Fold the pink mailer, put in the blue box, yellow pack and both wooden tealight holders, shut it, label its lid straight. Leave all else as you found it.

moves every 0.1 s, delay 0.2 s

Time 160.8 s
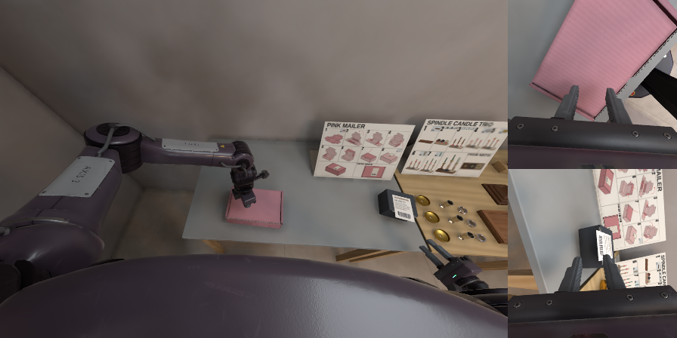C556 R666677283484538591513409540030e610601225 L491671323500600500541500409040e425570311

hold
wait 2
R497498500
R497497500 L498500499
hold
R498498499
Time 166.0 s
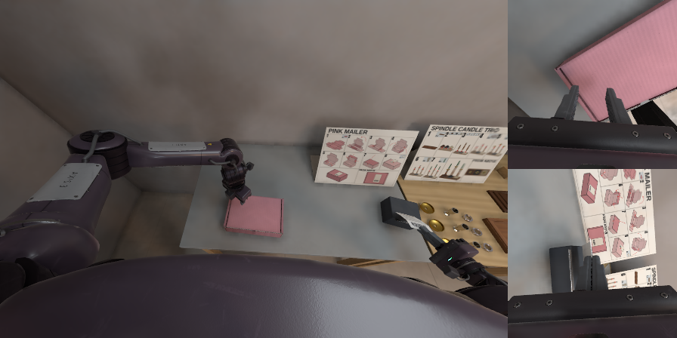C556 R654664295484539591512409541000e625574218 L483670326500600500577500437040e417572308

R443497503500497500500 L489498500500484500500
R444498503501497500500 L489498500500484500500
R445498503501497500500 L489499501500483500500
R445498504500497500500 L490499502500483500500
R444498504500497500500 L489499502500484500500
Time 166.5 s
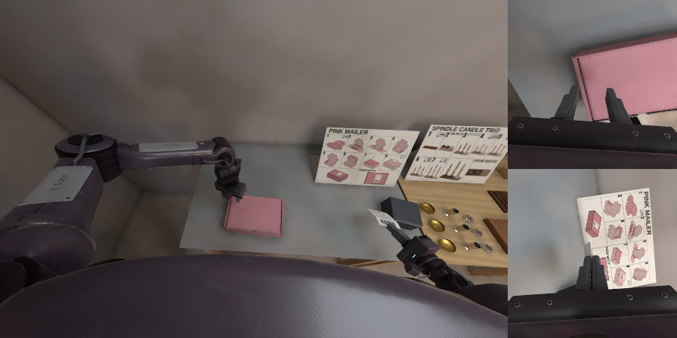C556 R624662297480538590510409541000e629562223 L477670327500600500594500465040e413572306

R444497504500497500500 L489499501500485500500
R445497504500497500500 L493499500500491500500
R445498503500497501500
R445498503500497501500
R445498504500497500500 L500500499
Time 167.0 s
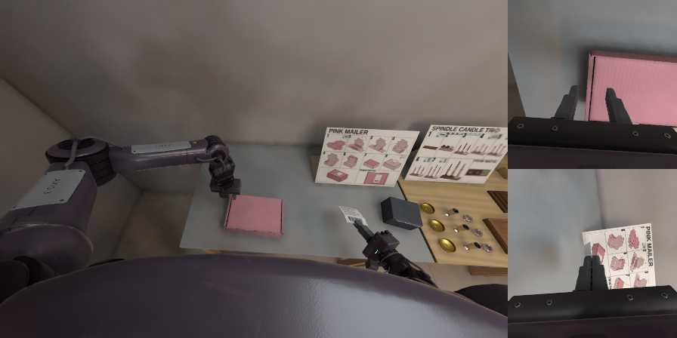C556 R594662300475538589508409541000e629563223 L473670328500600500599500489040e410573303

R444498504500497500500
R444497503500497500500
R445497503500497500500
R445498504500497500500
R445499504500497500500
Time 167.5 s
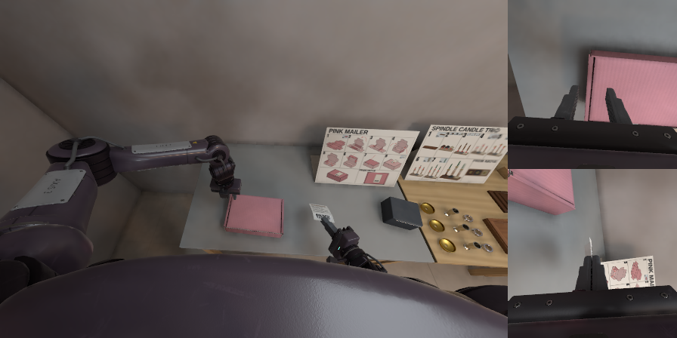C556 R566661302471538588507409541000e624575216 L473670328499600500599501488040e410573303

R445499504500497500500
R446501506
R447504508
R447505509
R446504509
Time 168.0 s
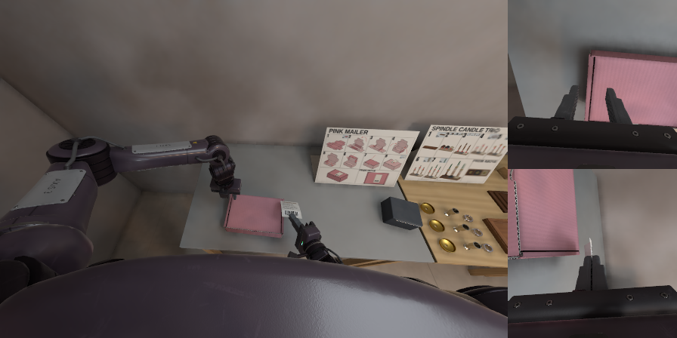C556 R536661305468538587505409542000e611594210 L473670328499600500599500488040e410573303

R447505509
R451504508
R470502504
R491500500
hold
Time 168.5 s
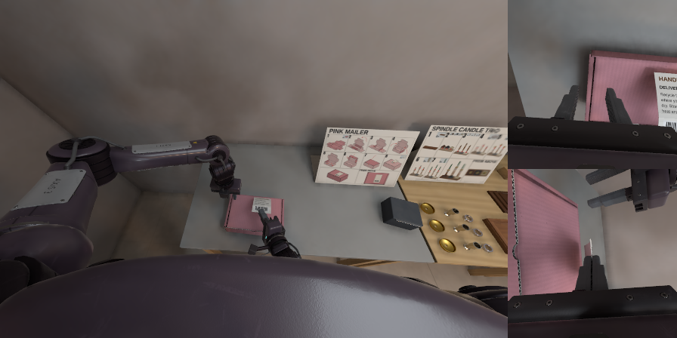C556 R505664311467538587505409542000e589613211 L474670328500600500599500488040e410573303

hold
hold
hold
R502500499 L500499499
R503501499 L501499499
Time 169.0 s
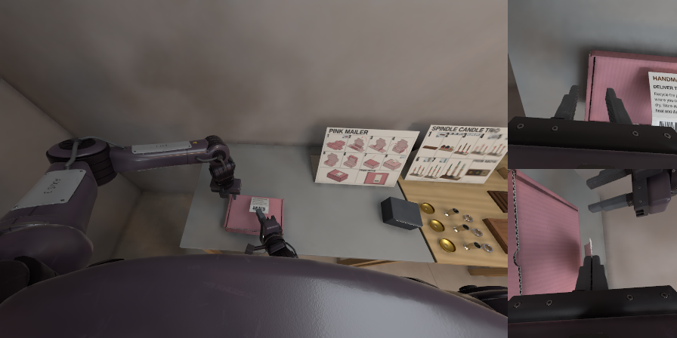C556 R504664311467538586505409542000e587614211 L474670328500600500599500488040e410573303

hold
R501500498
hold
hold
R499506499
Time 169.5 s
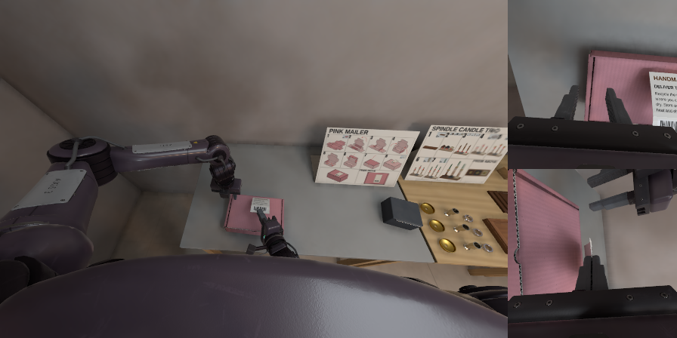C556 R505664311467538586505409542000e587614211 L474670328500600500599500488040e410573304

R498513498
R499514497
R500513495
R499515493
R499519491
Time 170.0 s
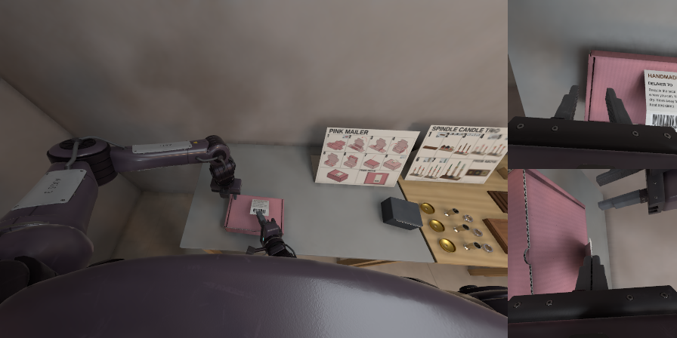C556 R505670310467538587504409542000e586615212 L474670328500600500599500488040e411573303

R499521491
R500520493500500500514
R500512496
hold
hold
